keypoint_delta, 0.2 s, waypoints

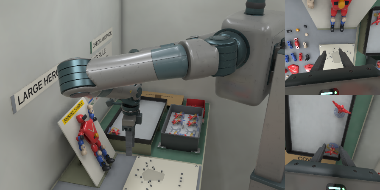R -35 819 1742, 0 100 0, -98 0 21, 57. L -34 756 1136, 0 100 0, 12 0 99, 54. Base. Camera 907, 1 41 91, 100 -2 0

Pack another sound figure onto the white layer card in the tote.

R500506500500499499500499500 L500500500500500500500500500 B500500500
